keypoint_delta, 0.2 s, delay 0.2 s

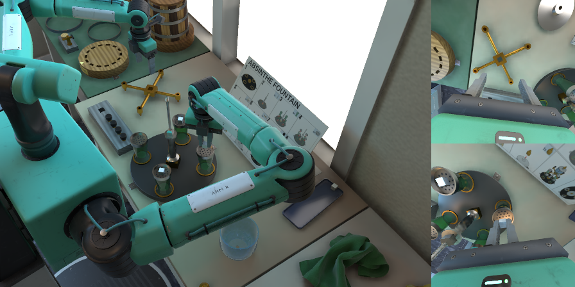R -19 1020 880, 0 100 0, 97 0 -22, 15. L -238 1003 1229, 0 100 0, 62 0 -78, 74. Base. Camera 1174, 1 76 65, 100 -1 0

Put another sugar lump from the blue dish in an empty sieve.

R500509500505499499497499501 L500500500500500500500500500 B500500500
